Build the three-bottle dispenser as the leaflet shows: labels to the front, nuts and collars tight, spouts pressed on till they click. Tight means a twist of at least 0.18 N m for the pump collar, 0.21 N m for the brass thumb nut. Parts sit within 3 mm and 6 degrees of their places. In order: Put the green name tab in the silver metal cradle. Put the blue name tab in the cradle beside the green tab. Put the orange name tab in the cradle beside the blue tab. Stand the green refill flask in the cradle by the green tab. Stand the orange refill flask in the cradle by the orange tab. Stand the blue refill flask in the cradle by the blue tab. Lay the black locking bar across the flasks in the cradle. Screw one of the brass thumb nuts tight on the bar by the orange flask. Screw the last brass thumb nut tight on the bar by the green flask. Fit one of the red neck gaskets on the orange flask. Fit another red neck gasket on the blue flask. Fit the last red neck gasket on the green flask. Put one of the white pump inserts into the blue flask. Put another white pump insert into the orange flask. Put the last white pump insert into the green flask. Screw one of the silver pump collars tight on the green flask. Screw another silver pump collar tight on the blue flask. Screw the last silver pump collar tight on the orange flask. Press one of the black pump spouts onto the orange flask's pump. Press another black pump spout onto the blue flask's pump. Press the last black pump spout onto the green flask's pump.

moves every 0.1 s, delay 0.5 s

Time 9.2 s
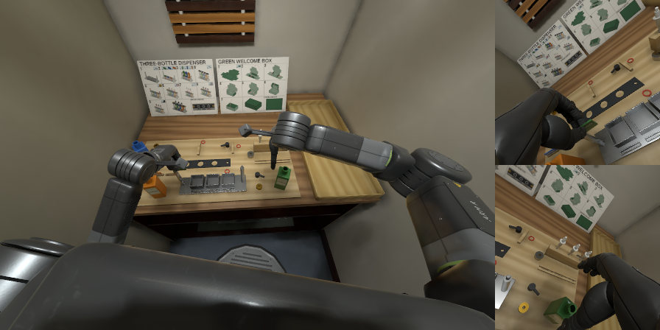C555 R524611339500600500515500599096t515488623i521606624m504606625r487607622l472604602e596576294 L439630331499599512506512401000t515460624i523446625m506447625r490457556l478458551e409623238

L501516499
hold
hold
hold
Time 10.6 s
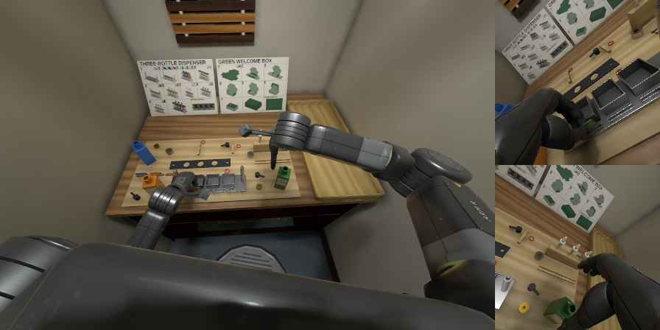C555 R524611339500600500515500599096t515488623i521606624m504606625r487607622l472604602e596576294 L444656328499599514506514401000t515460624i523446625m506447625r490457556l478458551e416624225

L501502500501500502500
L500502500
L501502500
L501501498
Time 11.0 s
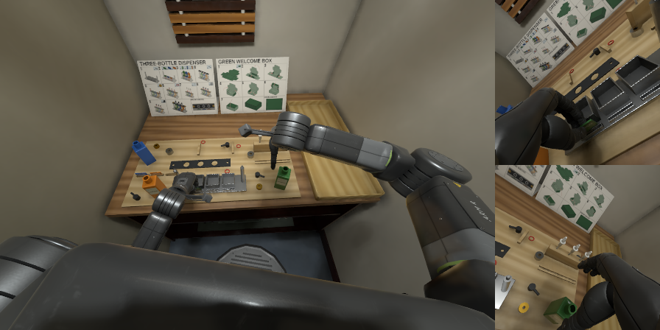C555 R524611339500600500515500599096t515488623i521606624m504606625r487607622l472604602e596576294 L445657328491598519504520402000t515460624i523446625m506447625r490457556l478458551e419624223

L501500497
L501500497
L502500499
L502500501
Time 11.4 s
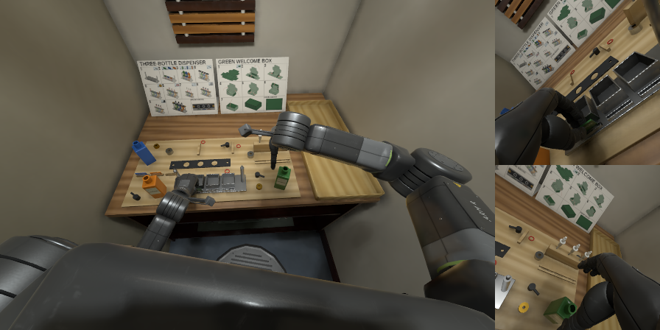C555 R524611339500600500515500599096t515488623i521606624m504606625r487607622l472604602e596576294 L445658328490597520503521402000t515460624i523446625m506447625r490457556l478458551e419624222

L501501502500501498500
L499502502500501495500
L498502501500501494500
hold
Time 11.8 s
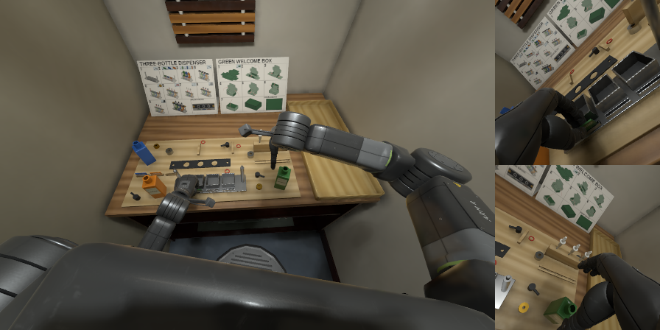C555 R524611339500600500515500599096t515488623i521606624m504606625r487607622l472604602e596576294 L445658327490597520503521402000t515460624i523446625m506447625r490457556l478458551e420624221

hold
hold
hold
hold
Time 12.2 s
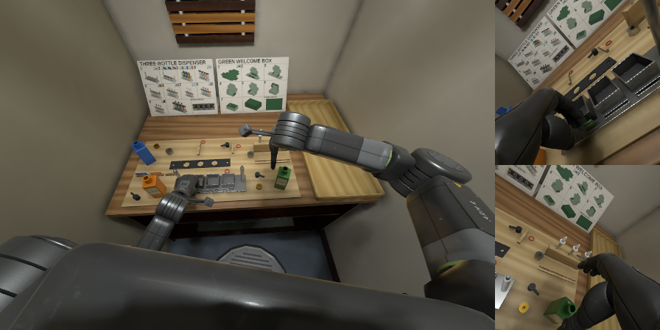C555 R524611339500600500515500599096t515488623i521606624m504606625r487607622l472604602e596576294 L445659327495598520503520402000t515460624i523446625m506447625r490457556l478458551e418624221

Lt501493498i500503499m500503499
L501499499t501500500i500501500m500501500
Lt500501500i500499500m500499500
L501498500t500501500i499498500m500498500
L500497502t500502500i500498500m500498500
L499495505t500502500i500497500m500497500
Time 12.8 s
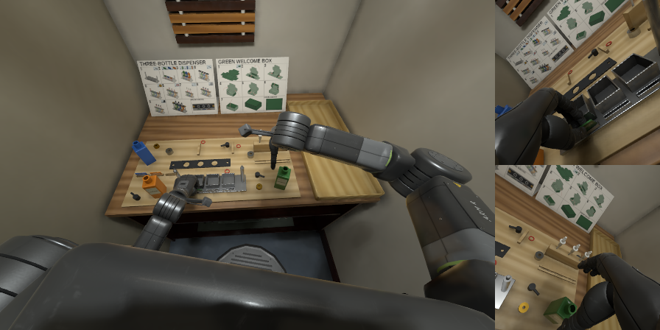C555 R524611339500600500515500599096t515488623i521606624m504606625r487607622l472604602e596576294 L445659327496598520503520402000t515460624i523446625m506447625r490457556l478458551e417623221

L498496506t500505500i500495500m500494500r500502504l501502502
L499497506i500495500m500494500r500501503l500501503
L500499506i501494501m500494501r500502507l501502506
L500498505i501493501m500495501l500501504
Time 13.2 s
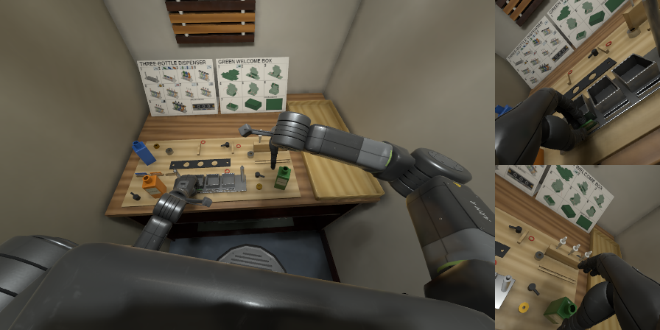C555 R524611339500600500515500599096t515488623i521606624m504606625r487607622l472604602e596576294 L445659327496598520503520402003t515462625i523444625m507444626r490457556l478458551e417623222

L500491503t500502500i502490502m500494501r500500504
L500480501i500497500m500498500r500500502l500500502
L499464501i500501500m500501500r500500502e490499511
L496453501e487498517
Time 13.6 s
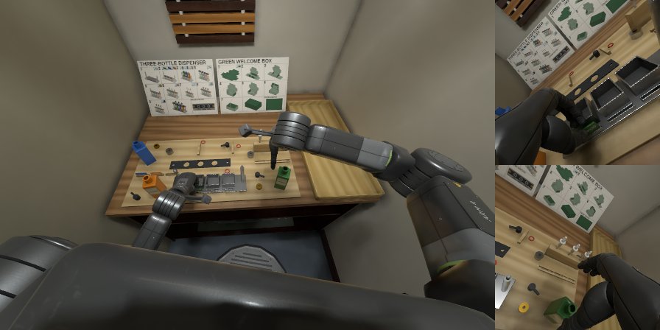C555 R524611339500600500515500599096t515488623i521606624m504606625r487607622l472604602e596576294 L445658330496598520503521402010t515467625i523444624m506441624r490459560l478460554e417624224

L490448503r500501501l501500501e483497524
L482450505498500500500
L469457509497500500500r500500501l500500501
L458467513496499499500
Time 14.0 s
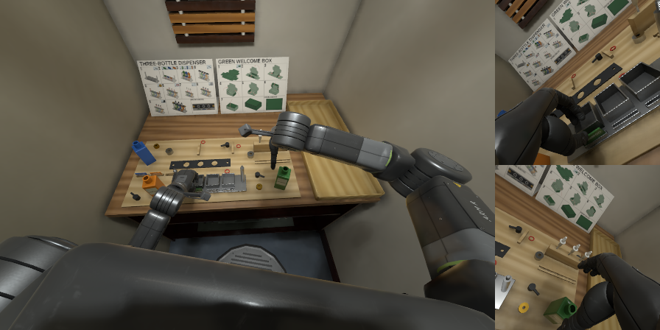C555 R524611339500600500515500599096t515488623i521606624m504606625r487607622l472604602e596576294 L444650330496598520503521402017t515468625i524436625m506436625r490459565l478461558e415624226

L449484516495499499500
L443498517495499499500
L441510517495500499500
L441518517495500499500
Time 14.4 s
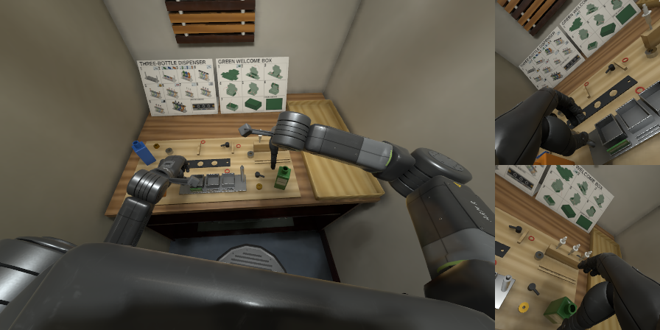C555 R524611339500600500515500599096t515488623i521606624m504606625r487607622l472604602e595576294 L437630332496598519503519402016t515469625i524438625m506438625r490460566l479461559e406621237

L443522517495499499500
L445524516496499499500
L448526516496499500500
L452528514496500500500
